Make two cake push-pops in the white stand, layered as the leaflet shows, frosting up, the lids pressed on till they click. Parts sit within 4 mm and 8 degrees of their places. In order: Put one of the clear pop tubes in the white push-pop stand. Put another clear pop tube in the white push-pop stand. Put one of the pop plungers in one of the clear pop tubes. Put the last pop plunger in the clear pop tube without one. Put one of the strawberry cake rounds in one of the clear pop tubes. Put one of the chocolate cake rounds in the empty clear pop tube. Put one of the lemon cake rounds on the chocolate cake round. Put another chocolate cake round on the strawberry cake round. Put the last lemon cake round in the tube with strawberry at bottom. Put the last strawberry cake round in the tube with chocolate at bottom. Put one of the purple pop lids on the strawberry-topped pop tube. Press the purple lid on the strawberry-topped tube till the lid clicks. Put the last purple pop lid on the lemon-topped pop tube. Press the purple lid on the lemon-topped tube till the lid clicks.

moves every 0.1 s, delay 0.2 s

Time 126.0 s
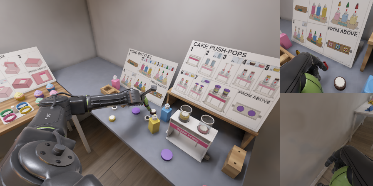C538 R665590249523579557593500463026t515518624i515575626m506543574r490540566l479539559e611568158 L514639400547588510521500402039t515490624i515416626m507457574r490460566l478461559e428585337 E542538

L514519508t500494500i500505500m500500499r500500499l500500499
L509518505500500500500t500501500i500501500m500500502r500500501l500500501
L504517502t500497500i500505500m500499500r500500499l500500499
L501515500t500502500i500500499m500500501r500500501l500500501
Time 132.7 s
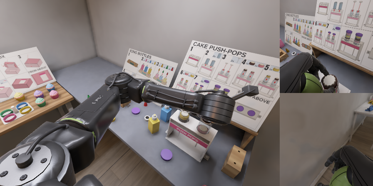C538 R664591249523579557593500463026t515518624i515575626m506543574r490540566l479539559e610568158 L566599341546588509520500402017t515476624i515433625m507456566r490459559l478460554e482567347 E542538

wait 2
Lt500497500i500502500
Lt500501500i500501500
Lt500502500i500498500
Lt500504500i500496500
Lt500507500i500492500m500500502r500500502l500500502
Lt500506500i500492500m500501505r500500503l500501503
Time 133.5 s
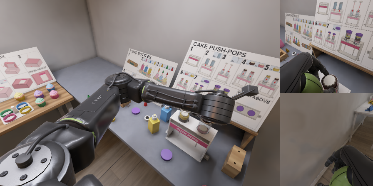C538 R664591249523579557593500463026t515518624i515575626m506543574r490540566l479539559e610568158 L566599341546588509520500402020t515478624i515431625m507456566r490459559l478460554e482567347 E542538

Lt500504500m500500506r500500504l501502503
Lm500500505r500499503l501501503
Lm500500504r500500502
Lr500500502l500500502
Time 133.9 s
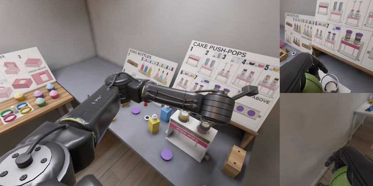C538 R664591249523579557593500463026t515518624i515575626m506543574r490540566l479539559e610568158 L566599341546588509520500402029t515484624i515423625m507456571r490459562l479461557e482567347 E542538

hold
hold
L499484500500497500500t500506500i500493500r500501501l500500501e506488500
L497469500500493500500e510472500
L489461502500489499500r500501501e505459502
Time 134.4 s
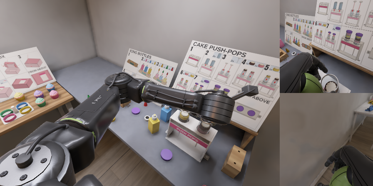C538 R664591249523579557593500463026t515518624i515575626m506543574r490540566l479539559e610568158 L566598341546589509521500402030t515484624i515423625m507456574r490459564l478461559e483566347 E542538

L478464505500486500500e496453501
L465483510500486500500t500501500r500500501e482464503
L456506514500487500500e469476505
L452519516500488500500e466483504
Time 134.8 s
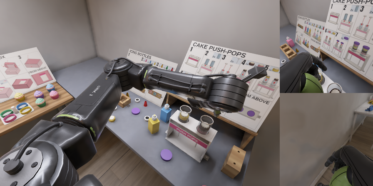C538 R664591249523579557593500463026t515518624i515575626m506543574r490540566l479539559e610568158 L560583343544588518537500407039t515490624i515416625m507456574r490460566l478461560e480548348 E542538

L453524516499488500500e466497504
L455524515499489500500e466509504
L455524515500490501500e465514503
L454524515500489501500e465515501
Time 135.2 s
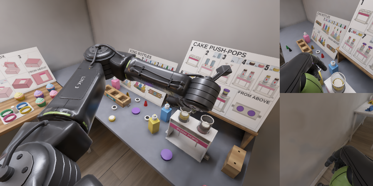C538 R664591249523579557593500463026t515518624i515575626m506543574r490540566l479539559e610568158 L540592350540588525554499416039t515491624i515416625m507456574r490460566l478461560e465546350 E542538

L454525514500489500500e463514499
L455525514500489500500e463512497
L455524515500489500500e465512494
L455524515500489500500e463515492
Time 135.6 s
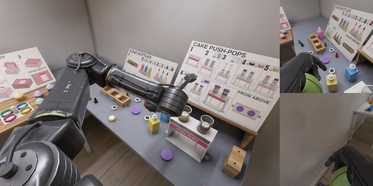C538 R665591249523579557593500463026t515518624i515575626m506543574r490540566l479539559e610568157 L520603357535588531567500425039t515491624i515416625m507456574r490460566l478461560e448553349 E542538

L455524514500489500500
L455524514500490500500
L455524515500490500500
L455524515500489500500
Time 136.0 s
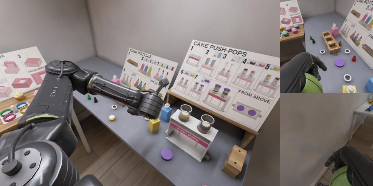C538 R665590249523579557593500463026t515518624i515575626m506543574r490540566l479539559e611568158 L501613364530588537578499437039t515491624i515416625m507456574r490460566l478461560e432557345 E542538

L455524515500489500500
L455524514500489500500e477499486
L455524514500489500500e479498486
L457523514500490500500
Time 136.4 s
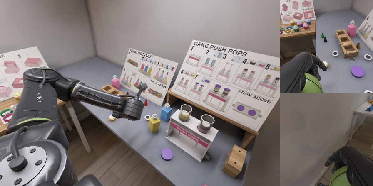C538 R665590249523579557593500463026t515518624i515575626m506543574r490540566l479539559e611567158 L481624372524588541587499451039t515491624i515416625m507456574r490460566l478461560e419559338 E542538

L459522513500490500500
L465517512500491500500
L472513509500493501500
L485507504
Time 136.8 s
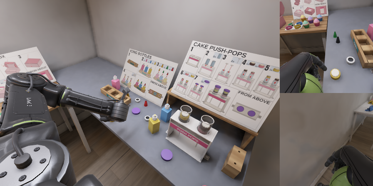C538 R665591249523579557593500463026t515518624i515575626m506543574r490540566l479539559e611568158 L463636378517588544594499465039t515491624i515416625m507456574r490460566l478461560e412560333 E542538

L495501501
hold
L500499499
L500500500t500496500i500504500
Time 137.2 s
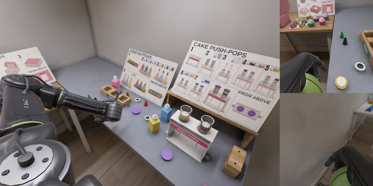C538 R665591249523579557593500463026t515518624i515575626m506543574r490540566l479539559e611568158 L457638380515588545595500469039t515491624i515416625m507456574r490460566l478461560e411560332 E542538

L501506508t500495500i500505500m500500499r500500499l501500499
L502512516t500496500m499500500r500501500l501500500e509507506
L502517518t500497500i500504500r500500499e510509507
L501519517t500501500i500500501m500500501r500500501
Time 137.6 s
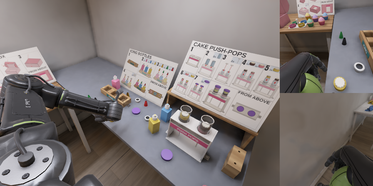C538 R665591249523579557593500463026t515518624i515575626m506543574r490540566l479539559e611568158 L458641384515588545595500469033t515487624i515420625m506456574r490460566l479461559e414562334 E542538

L501518513t500500501
L500517507t500501500i500499500e507512503
L500514502e503513500
L499511499e501510499
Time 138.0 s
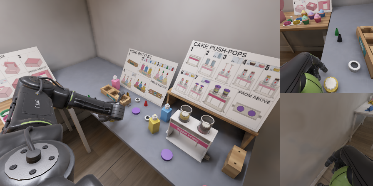C538 R665591249523579557593500463026t515518624i515575626m506543574r490540566l479539559e611568158 L458650389515588545595500469033t515487625i515420626m506456575r490460566l479461560e418566336 E542538

L500505499e502506500
Lt500499500e499502499
hold
hold
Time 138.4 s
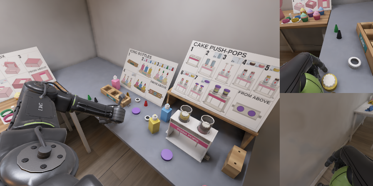C538 R665591249523579557593500463026t515518624i515575626m506543574r490540566l479539559e611568158 L458653389515588545595500469033t515487624i515421625m506456575r490460566l479461560e418569336 E542538

Lt500495500i500505500
hold
Lt500495500i500505500
Lt500496500i500505500
Lt500496500
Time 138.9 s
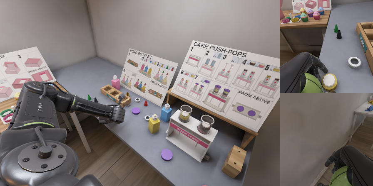C538 R665591249523579557593500463026t515518624i515575626m506543574r490540566l479539559e611568158 L458653389515588544595500469027t515482624i515425625m506456575r490460566l479461560e418569336 E542538

Lt500496500i500504500
Lt500496500i500504500
Lt500499500i500501500
Lt500496499i500504499m500500498r500500498l500500499
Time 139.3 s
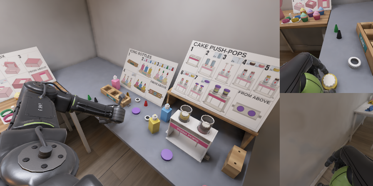C538 R665591249523579557593500463026t515518624i515575626m506543574r490540566l479539559e611568158 L458653389515588544595500469021t515479625i515429625m506456575r490460566l479461560e418569336 E542538

Lt500495499i500505499m500500497r500500497l500500497
Lt500494499i500506499m500500497
Li501506499m500500497r500500497l501500497
Lm500500497r500500497l501499498
Lt501494499m500500497l500499498
Lm500500497r500499497
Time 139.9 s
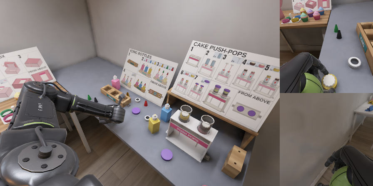C538 R665591249523579557593500463026t515518624i515575626m506543574r490540566l479539559e611568158 L458653389515588544595500469019t515478624i515430625m507456570r490460562l479461556e418569336 E542538

hold
Lm500500498l500499499
L500500500
L500500499
hold
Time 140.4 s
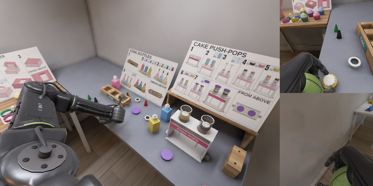C538 R665591249523579557593500463026t515518624i515575626m506543574r490540566l479539559e611568158 L458653389515588544595500469018t515477624i515431625m507456567r490459559l478459554e418569336 E542538

hold
hold
L500489499
L501479499
L507471496500502500500
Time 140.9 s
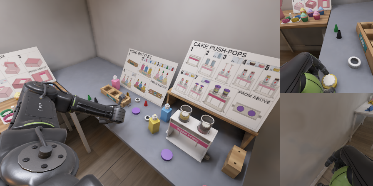C538 R665591249523579557593500463026t515518624i515575626m506543574r490540566l479539559e611568158 L458653389515588544595500469018t515476624i516431625m507456566r490459559l478459554e418568336 E542538

L515468492500505499500
L525466488500507500500
L534467484500509500500
L540469481501511500500
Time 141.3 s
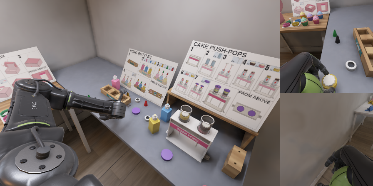C538 R665591249523579557593500463026t515518624i515575626m506543574r490540566l479539559e611568158 L463640387517588544593499464018t515476624i516431625m507456566r490459559l478459554e415565335 E542538

L541472480501512500500
L542472481500512500500
L541472481500512500500e519498512
L541472481500512500500
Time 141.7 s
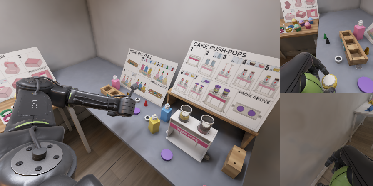C538 R665591249523579557593500463026t515518624i515575626m506543574r490540566l479539559e611568158 L481627379524588541586500449017t515476624i516431625m507456566r490459559l478459554e420566338 E542538

L541472481500512500500
L541472480500512500500
L541471480500512499500
L542471480500512499500
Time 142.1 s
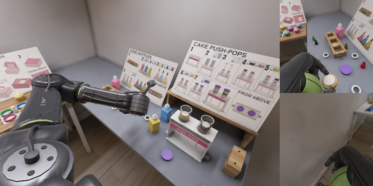C538 R665591249523579557593500463026t515518624i515575626m506543574r490540566l479539559e611568158 L500615370531588536576500434017t515476624i516431625m507456566r490459559l478459554e431565344 E542538

L541472481500512500500e533494512
L541472481500513500500e535490510
L541472481500512500500
L541472481500512500500
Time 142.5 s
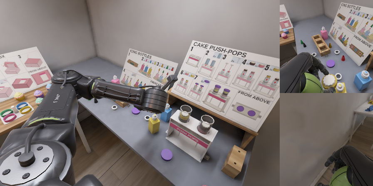C538 R665591249523579557593500463026t515518624i515575626m506543574r490540566l479539559e610568158 L518603361537588529562500422017t515476624i516431625m507456566r490459559l478459554e445563348 E542538

L541472481500512500500e536484505
Re500499499 L541471481500512499500e535470502
L541473481500512499500e534467499
L540482482500513500500e530480498
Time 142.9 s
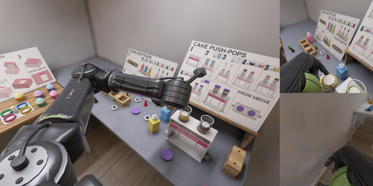C538 R665591249523579557593500463026t515518624i515575626m506543574r490540566l479539559e610568157 L537591352541588522547500412017t515476624i516431625m507456566r490459559l478459554e462555350 E542538

L536493484500515500500e525494497
L522510490500514499500e509505499
L508522497500510499500
L499517500500505499500
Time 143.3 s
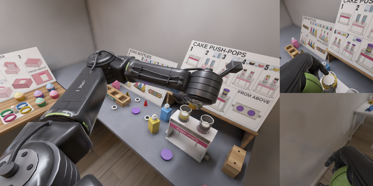C538 R664591249523579557593500463026t515518624i515575626m506543574r490540566l479539559e610567158 L554585345545588513528500404017t515476624i516431625m507456566r490459559l478459554e471550350 E542538

L497506500500502500500
hold
hold
L508501497
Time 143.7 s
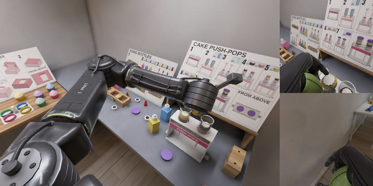C538 R664591249523579557593500463026t515518624i515575626m506543574r490540566l479539559e610567157 L555592344546588510521500402017t515476624i516431625m507456566r490459559l478459554e471553350 E542538

L517504495
L520505494
L517504495
L513504496
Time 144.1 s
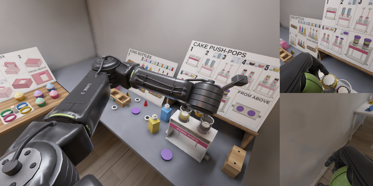C538 R665591249523579557593500463026t515518624i515575626m506543574r490540566l479539559e610567157 L560593343546588510521500402017t515476624i516431625m507456566r490459559l478459554e477554349 E542538

L508506497500500499500
L503508498
L500508499
L500507500
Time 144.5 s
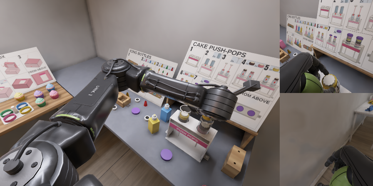C538 R664591249523579557593500463026t515518624i515575626m506543574r490540566l479539559e610567157 L565596341546588510521500402017t515476624i516431625m507456566r490459559l478459554e481556348 E542538

L500505500
L499502500
Le500498500
hold
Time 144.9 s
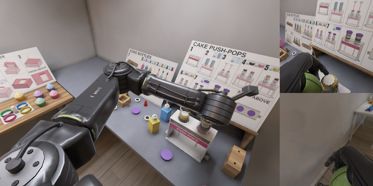C538 R664591249523579557593500463026t515518624i515575626m506543574r490540566l479539559e610567157 L566599341546588510521500402017t515476624i516431625m507456566r490459559l478459554e482558348 E542538

hold
hold
hold
L498499500
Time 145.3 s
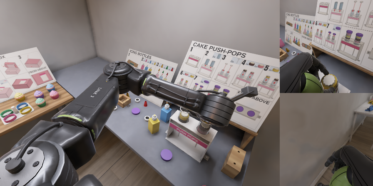C538 R664591249523579557593500463026t515518624i515575626m506543574r490540566l479539559e610567157 L566599341546588510521500402017t515476624i516431625m507456566r490459559l478459554e482557348 E542538

L497499500
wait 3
Lt500498500i500502500
Lt500499500i500501500
Lt500502500i500498500
Lt500504500i500496500
Lt500507500i500493500m500500502r500500502l500500501
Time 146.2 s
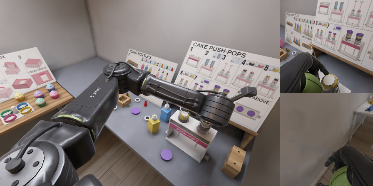C538 R664591249523579557593500463026t515518624i515575626m506543574r490540566l479539559e610567157 L566599341546588510521500402018t515476624i515431625m507456566r490459559l478459554e481557348 E542538

Lt500506500i500494500m500500505r500501504l500500502
Lm500500506r500501505
Li500498500m500500505r500501504l500500502
hold
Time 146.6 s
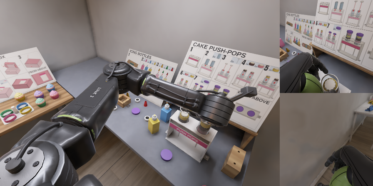C538 R664591249523579557593500463026t515518624i515575626m506543574r490540566l479539559e610567157 L566599341546588510521500402028t515483624i515424625m507456570r490460562l478459555e481557348 E542538

Lm500500502r500500502l500500502
hold
Ll501502503
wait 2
E491505
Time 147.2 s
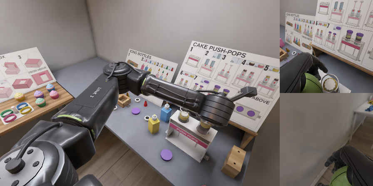C538 R664591249523579557593500463026t515518624i515575626m506543574r490540566l479539559e610567157 L566599341546588510521500402029t515484624i515423625m507456574r490460566l479461560e481557348 E542538

E468518
E438535
E415547
E410550
E428540
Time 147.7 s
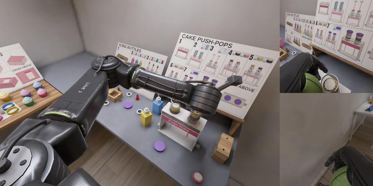C543 R659590276513579560598500478026t515518624i515575626m506543574r490540566l479539559e620566177 L547598351544588517536500407029t515484624i515423625m507456574r490460566l479461560e463556344 E533543

hold
hold
hold
hold
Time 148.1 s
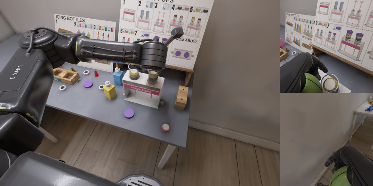C552 R640587322496579561600500507026t515518624i515575626m506543574r490540566l479539559e631563216 L511595362537588529561500421029t515484624i515423625m507456574r490460566l479461560e432553331 E516552

hold
hold
hold
L500491494501502499500t500507500i500493500
L501486486501504499500
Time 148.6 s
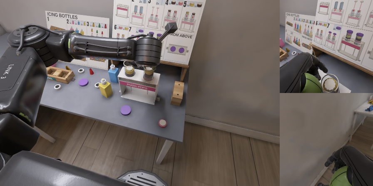C553 R639587324495579561600500508026t515518624i515575626m506543574r490540566l479539559e631563217 L509595362537588529562500422029t515484624i515423625m507456574r490460566l479461560e431553330 E515552

L503501475501506498500
L505522467501507497500e498511500
L505534464502508497500
L506536464502509496500
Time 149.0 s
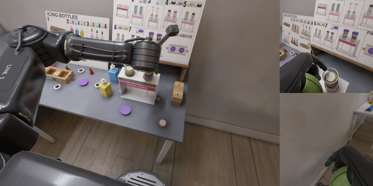C553 R639586324495579561600500508026t515518624i515575626m506543574r490540566l479539559e631563217 L511596352542587528556500417039t515490624i515416625m507456574r490460566l479461560e430554330 E515552

L506543462499510497500
L506547463498510497500i498505501e504528497
L506555458495510498500i492519503
L499498501500500500500t500502500i485532507
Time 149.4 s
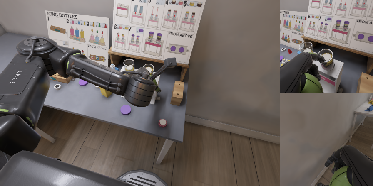C553 R639586324495579561600500508026t515518624i515575626m506543574r490540566l479539559e631563218 L515606340550581531545506411053t515491624i530389619m507456574r490460566l479461560e431562330 E515552

L496487513i474548513
Li479547506
Li492536500
Li493537499
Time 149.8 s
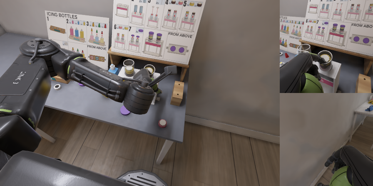C553 R639587324495579561600500508026t515518624i515575626m506543574r490540566l479539559e631563217 L515603342550580534544510411048t515493624i520403625m507456574r490460566l479461560e431561330 E515552

L497510492i494536497
L498510492i495535497
L498509492i496536496e502501500
Li496536495
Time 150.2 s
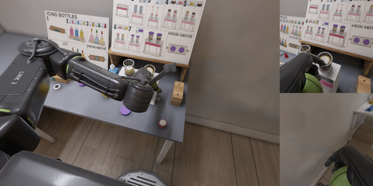C553 R639586323495579561600500508026t515518624i515575626m506543574r490540566l479539559e631562216 L515602342550580534544510411046t515493624i517408626m507456574r490460566l479461560e431561329 E515552

L498509492
Li497536495
L497509491i499535495
L497508490
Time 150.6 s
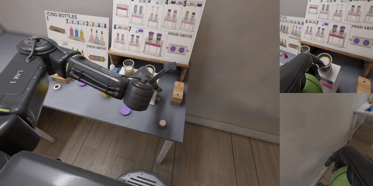C553 R639586323495579561600500508026t515518624i515575626m506543574r490540566l479539559e631562216 L515602343550580534544510411044t515493624i514411625m507456574r490460566l479461560e430560329 E515552

L497508491
L498508491
hold
Li502532495
